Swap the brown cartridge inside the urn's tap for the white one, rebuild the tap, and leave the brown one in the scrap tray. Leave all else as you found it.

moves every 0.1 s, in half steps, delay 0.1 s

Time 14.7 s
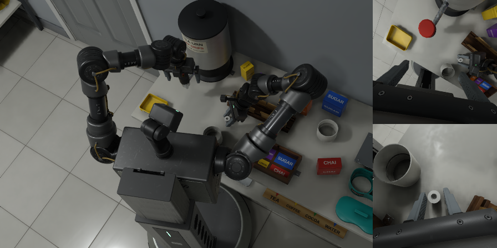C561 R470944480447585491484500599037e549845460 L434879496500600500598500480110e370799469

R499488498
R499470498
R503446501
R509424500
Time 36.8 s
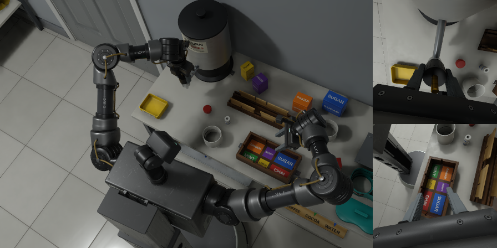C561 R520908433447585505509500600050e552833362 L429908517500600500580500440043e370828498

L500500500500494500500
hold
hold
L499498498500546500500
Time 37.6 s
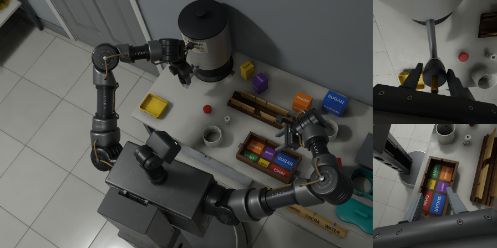C561 R520908433447585505509500600050e552833362 L429908517500600500553500415053e370826496

L498500501500622500500e504490489
L499500498500622500500
L499500498500622500500e499498498
L500500500500622500500
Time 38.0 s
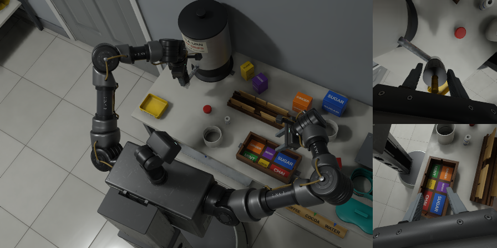C561 R520908433447585505509500600050e552833362 L429908517500600500474500403053e371824493

L498500501500622500500e499502503
L500500500500620500500
L500500500500620500500e499504503
L500500500500620500500
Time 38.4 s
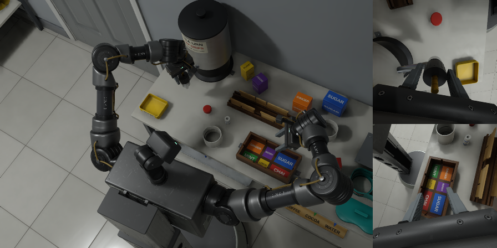C561 R520908433447585505509500600050e552833362 L429908517500600500416500445053e371823493

L500500500500614500500e498500501
L500498500500576500500
L500500500500534500500
hold
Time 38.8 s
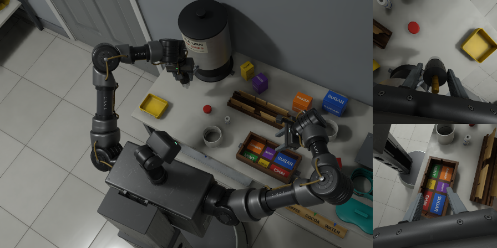C561 R520908433447585505509500600050e552833362 L429908517500600500401500514053e371823493

L500500500500500500480
hold
hold
hold
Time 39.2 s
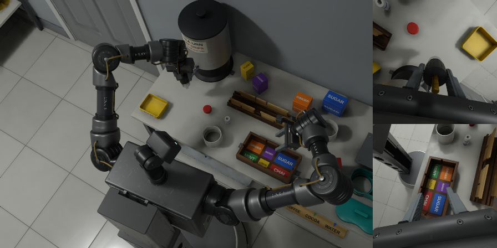C561 R520908433447585505509500600050e552833362 L429908517500600500401500517043e371823493

L500500500500492500500
L500500500502454499500
L500500500502410499500
L500500500500386500500
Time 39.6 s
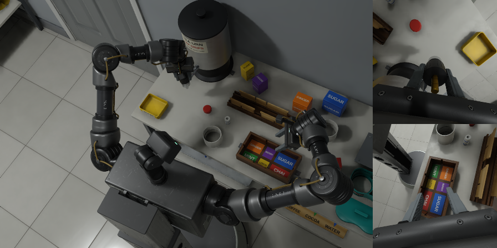C561 R520908433447585505509500600050e553833362 L429908517500600500400500498043e371823493

L500500500500380500500
L500498500500378500500e496518515
L500498500500376500500e499504503
L500498500502378499500
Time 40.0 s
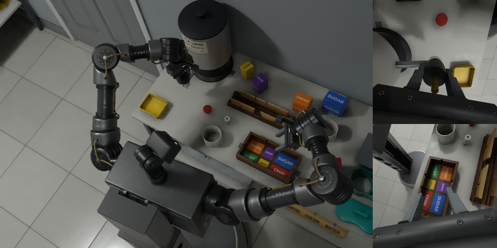C561 R520908433447585505509500600050e553833362 L429908517500600500433500426043e370828497

L500500500502378499500e499498498
L500500500500378500500e501498497
L500500500500378500500e502498499
L500500500500378500500e500500500
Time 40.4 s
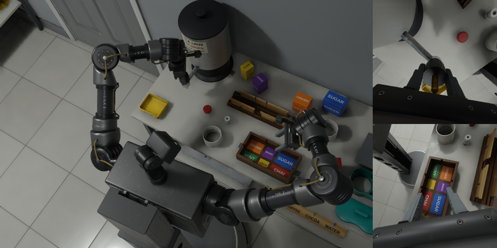C561 R520908433447585505509500600050e552833362 L429908517500600500510500400043e370828497

L500500500500378500500
L500500500500380500500e501502502
L500500500500386500510e502498499
L500500500500424500500
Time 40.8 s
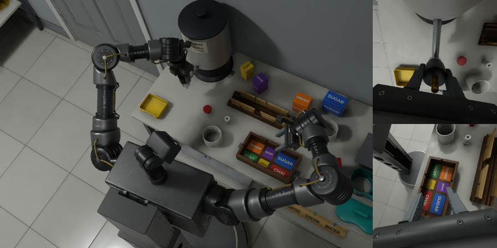C561 R520908433447585505509500600050e552833362 L429908517500600500580500440043e370828498

hold
hold
L500498500501508502500
L500498500501546502500
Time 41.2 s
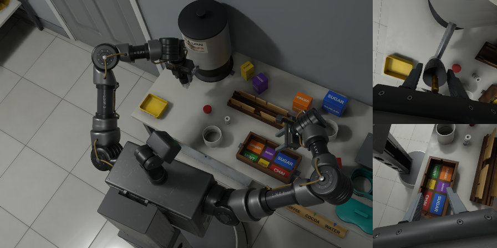C561 R520908433447585505509500600050e552833362 L429908517500600500592500460053e370828498

L500500500500588500500
L500500500500616500500e501480484
L498500501500620500500
L500498500500622500500
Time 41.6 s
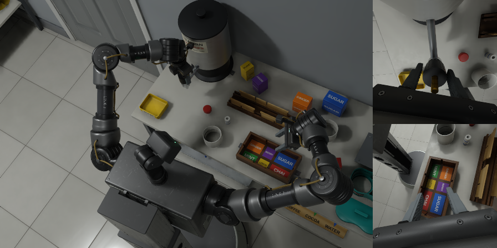C561 R520908433447585505509500600050e552833362 L429908517500600500554500416053e370826496

L499500498500622500500
L500500500500622500500
L500500500500620500500e499498498
L500500500500622500500
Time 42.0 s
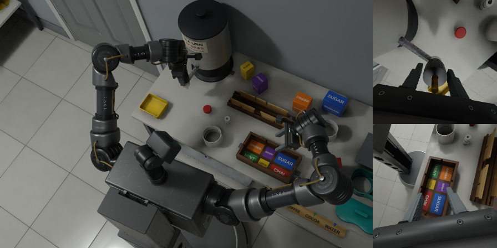C561 R520908433447585505509500600050e553833362 L429908517500600500474500403053e371823493

L500500500500622500500e497504504
L500500500500622500500
L500500500500622500500e499504503
L500500500500622500500
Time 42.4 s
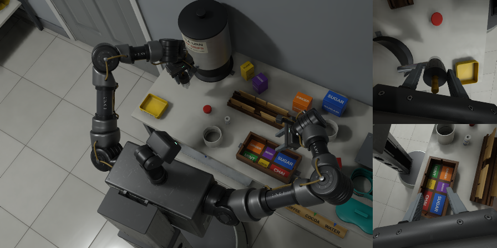C561 R520908433447585505509500600050e552833362 L429908517500600500411500454053e371823493

L497500499500614500500e499502503
L497500499500576500500
hold
L500500500500506500500
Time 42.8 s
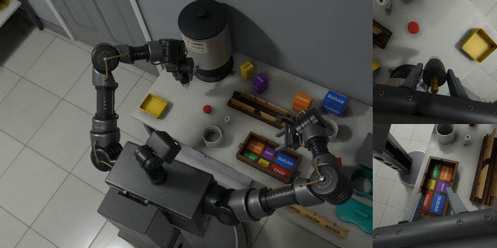C561 R520908433447585505509500600050e552833362 L429908517500600500401500516053e371823493

L500498500500500500480
hold
L500500500
hold
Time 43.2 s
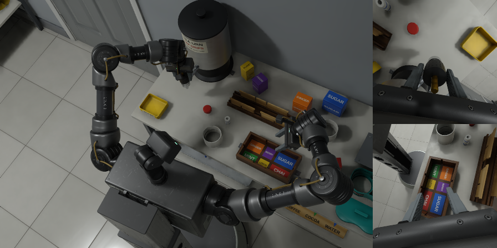C561 R520908433447585505509500600050e552833362 L429908517500600500401500517049e371823493

hold
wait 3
L500500500500454500500
L500500500500408500500
L500500500500382500500
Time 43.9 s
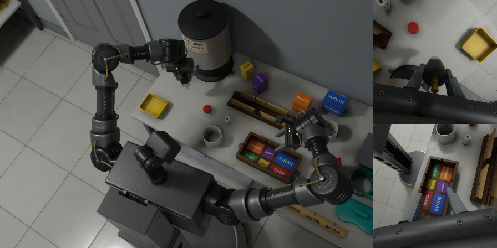C561 R520908433447585505509500600050e552833362 L429908517500600500400500508043e371823493

L500500500500380500500
L500500500500378500500e498518514
L500500500500378500500e499504503
L500500500500378500500e500500500
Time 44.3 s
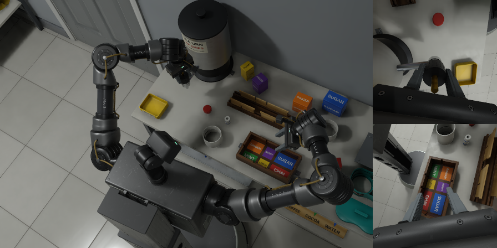C561 R520908433447585505509500600050e553833362 L429908517500600500426500433043e370828497

L500500500500378500500e500494496
L500500500500378500500
L500500500500378500500e500500500
L500500500500380500500e500500500
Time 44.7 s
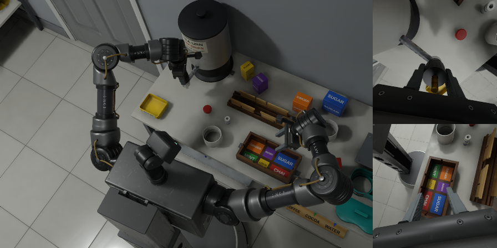C561 R520908433447585505509500600050e552833362 L429908517500600500489500401043e370827497

L500500500500378500500
L500500500500378500500e500500500
L499500498500386500510
L499500498500424500500
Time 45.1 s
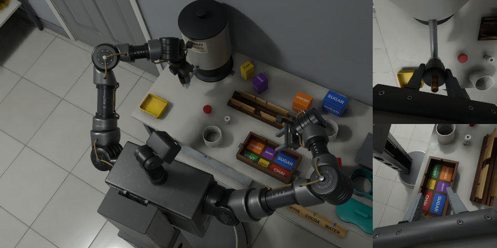C561 R520908433447585505509500600050e552833362 L429907517500600500566500425043e370828497

hold
hold
L500498500500508500500
L500500500500546500500e504486489
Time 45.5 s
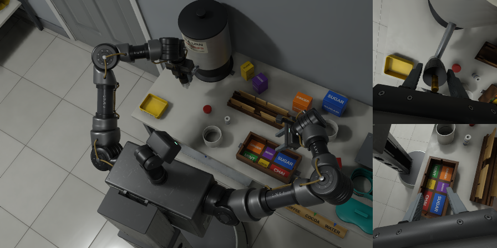C561 R520908433447585505509500600050e552833362 L429908517500600500592500460053e370829498

L500500500500588500500
L500500500500614500500
L500500500500620500500
L498500501500620500500e506478480
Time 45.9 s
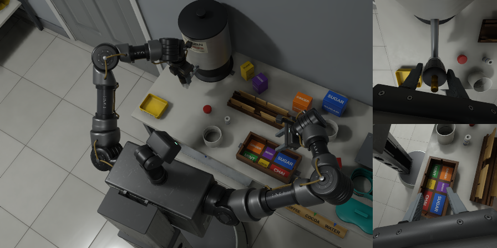C561 R520908433447585505509500600050e553833362 L429908517500600500562500421053e370826496

L500500500500622500500e504484485
L500498500502622499500
L500498500500622500500e500496496
L498500501500620500500e500500500
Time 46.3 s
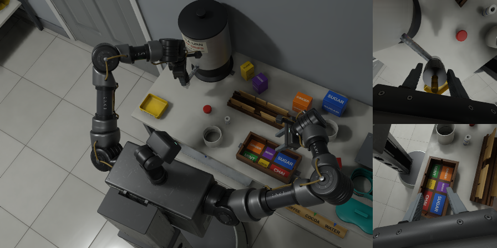C561 R520908433447585505509500600050e552833362 L429908517500600500494500400053e371823493

L500500500500622500500
L500500500500622500500e499502503
L499500498500622500500
L500500500500620500500e499504503
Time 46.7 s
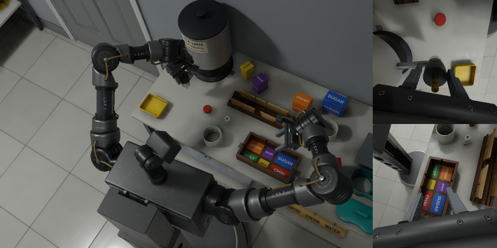C561 R520908433447585505509500600050e553833362 L429907517500600500416500446053e371823493

L498500501500614500500
L500500500500576500500
L500500500500532500500
hold
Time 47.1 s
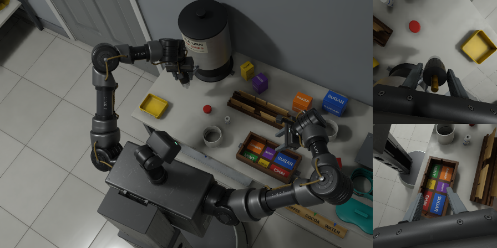C561 R520908433447585505509500600050e552833362 L429908517500600500401500514053e371822492

L500498500500500500480
hold
hold
hold
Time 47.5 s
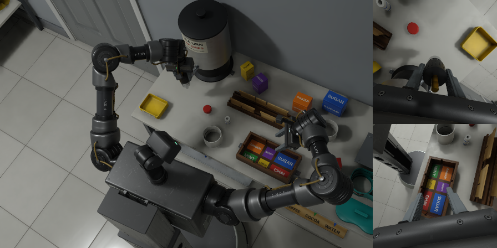C561 R520908433447585505509500600050e552833362 L429907517500600500401500517043e371822492

L500500500502492499500
L500500500502454499500
L500500500500412500500
L500500500500386500500
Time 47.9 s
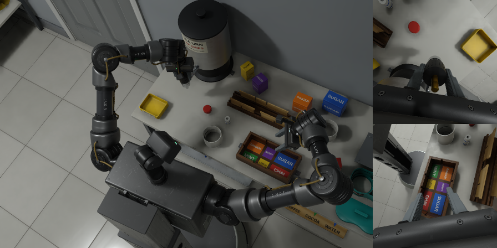C561 R520908433447585505509500600050e552833362 L429907517500600500400500506042e371823493

L500500500500378500500e494518516
L500500500500376500500
L500500500500378500500e499512512
L500500500500380500500e499504503
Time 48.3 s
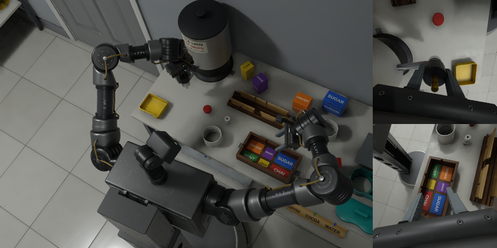C561 R520908433447585505509500600050e552833362 L429907517500600500419500441042e370827496

L500500500500378500500
L500500500500378500500e502498499
L500500500500380500500
L500500500500378500500e502492495
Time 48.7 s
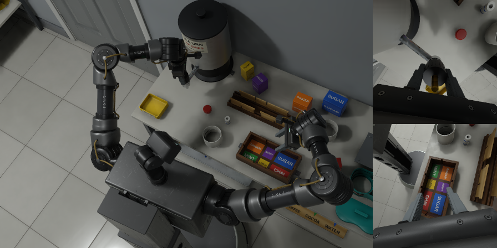C561 R520908433447585505509500600050e552833362 L429907517500600500500500400042e370828497

L500500500500378500500
L500500500501378502500e502506504
L500500500500386500511e500508504
L500500500500424500500
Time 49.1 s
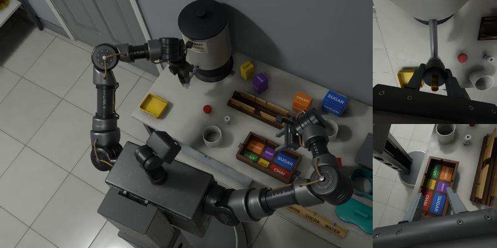C561 R520908433447585505509500600050e553833362 L429907517500600500566500425042e370828497

hold
L500500500500494500500
hold
hold
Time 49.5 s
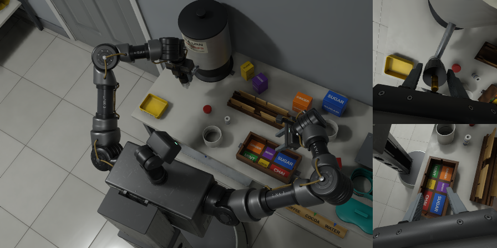C561 R520908433447585505509500600050e552833362 L429907517500600500592500460053e370828498

L500500500500546500500
L500500500500592500500e505482487
L500500500501618502500
L499498498500620500500
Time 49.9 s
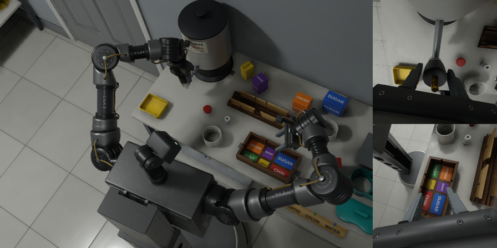C561 R520908433447585505509500600050e552833362 L429907517500600500570500428053e370827497

L500498500500622500500e504480480
L500500500500622500500
L500500500500622500500e503492492
L499500498500620500500
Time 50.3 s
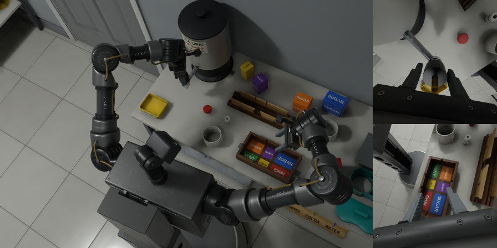C561 R520908433447585505509500600050e552833362 L429907517500600500494500400053e371823493

L498500501500622500500e499502503
L498500501500620500500
L500500500500622500500e499502503
L500500500500622500500
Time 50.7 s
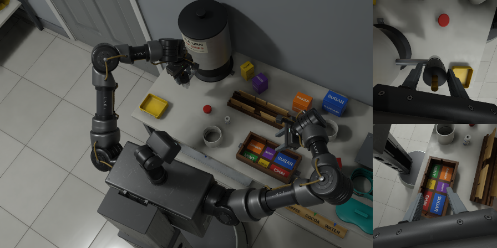C561 R520908433447585505509500600050e552833362 L429907517500600500423500436053e371823493

L500500500500622500500e501502502
L500500500500614500500
L500500500500576500500
L500498500500534500500
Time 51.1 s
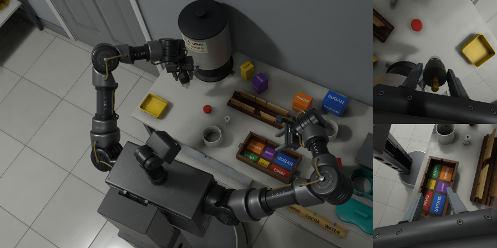C561 R520908433447585505509500600050e552833362 L429907517500600500401500510053e371823493

hold
L500500500500500500480
hold
hold
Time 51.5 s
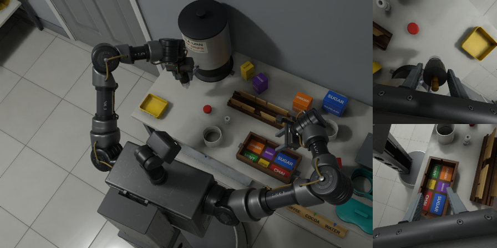C561 R520908433447585505509500600050e552833362 L429907517500600500402500517047e371822492

hold
L500500500500492500500
L500500500500454500500
L500498500502410499500
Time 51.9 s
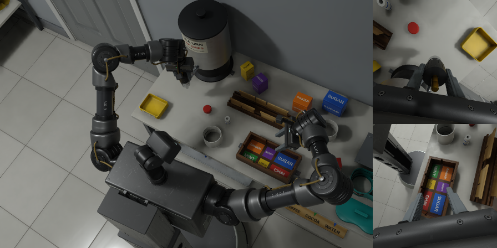C561 R520908433447585505509500600050e552833362 L429907517500600500401500513043e371822492

L500498500502384499500
L500498500500380500500
L500498500500380500500e496516515
L500498500500378500500e498506505
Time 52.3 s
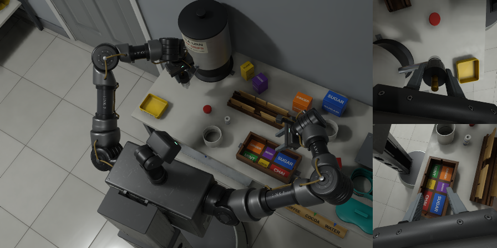C561 R520908433447585505509500600050e552833362 L429907517500600500419500441043e370826496

L500498500500378500500e500500500
L500498500500378500500e500502500
L500498500500378500500e500498500
L500498500500378500500e502500499
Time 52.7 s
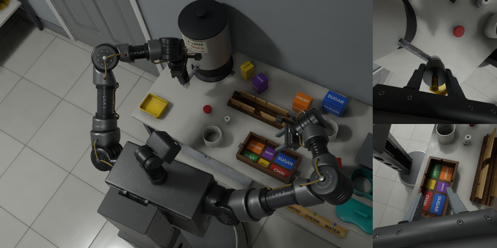C561 R520908433447585505509500600050e552833362 L429907517500600500479500402043e370827497

L500498500501378502500e503496496
L500498500500378500500
L500498500500378500500e499508507
L500498500500386500510e502500499
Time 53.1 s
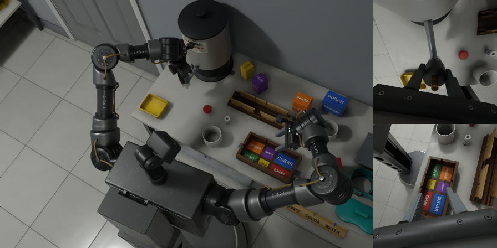C561 R520908433447585505509500600050e552833362 L429907517500600500558500418043e370827497

L500500500500424500500
hold
hold
L498500501500508500500
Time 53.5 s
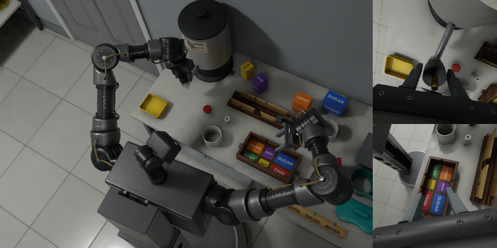C561 R520908433447585505509500600050e552833362 L429907517500600500592500460053e370828497

L499500498500546500500e504488489
L499498498500588500500
L500498500500614500500
L500498500500620500500e505478482
